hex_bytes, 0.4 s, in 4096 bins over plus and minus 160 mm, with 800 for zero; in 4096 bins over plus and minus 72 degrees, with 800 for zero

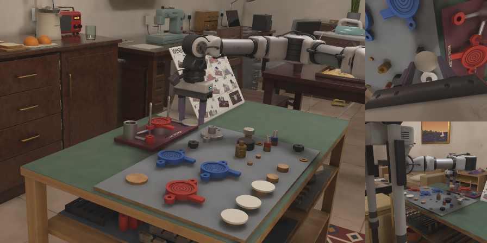R 51 399 1275, 1 100 0, -86 1 52, 57. Base. Camera 497, 2 31 95, 100 -6 0

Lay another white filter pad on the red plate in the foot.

6B5D087E57FF8088017FA800800800
